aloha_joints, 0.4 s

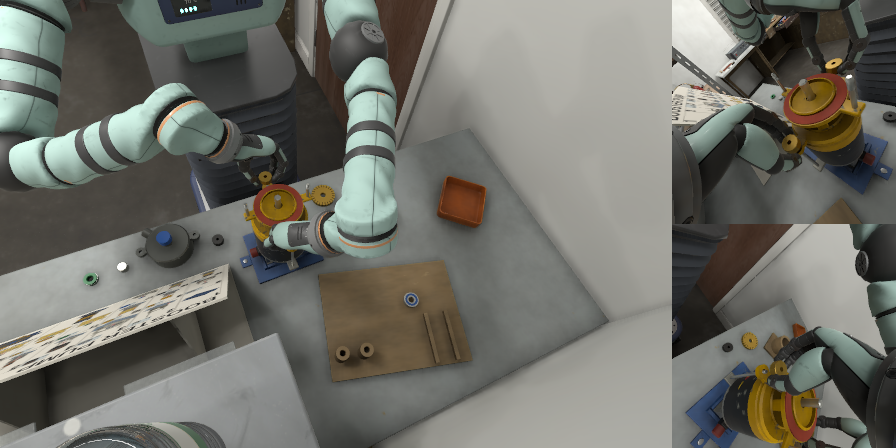R joints 59 39 -41 116 103 -90 0, 426 -22 189, 19 3 -98, -12 99 0, 17, tips 13 25 105, 20 54 106, 5 54 105. L joints 92 9 -54 21 144 -115 -42, 557 -19 171, -18 7 -98, 38 93 0, 25, tips 12 -21 104, 20 -58 105, 6 -58 105. Torso joints 228. Base. Camera 803 -100 760, -38 25 -89, 40 91 8
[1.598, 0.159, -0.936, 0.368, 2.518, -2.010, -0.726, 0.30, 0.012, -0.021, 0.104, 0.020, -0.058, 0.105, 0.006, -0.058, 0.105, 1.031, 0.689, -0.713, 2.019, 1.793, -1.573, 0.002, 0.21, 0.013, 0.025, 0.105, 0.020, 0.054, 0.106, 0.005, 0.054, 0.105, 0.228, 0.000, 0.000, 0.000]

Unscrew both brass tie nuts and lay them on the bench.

[1.610, 0.143, -0.933, 0.328, 2.521, -2.020, -0.738, 0.23, 0.013, -0.024, 0.105, 0.020, -0.054, 0.105, 0.005, -0.053, 0.105, 1.032, 0.689, -0.713, 2.019, 1.793, -1.573, 0.003, 0.02, 0.014, 0.039, 0.101, 0.018, 0.046, 0.103, 0.005, 0.048, 0.103, 0.228, 0.000, 0.000, 0.000]
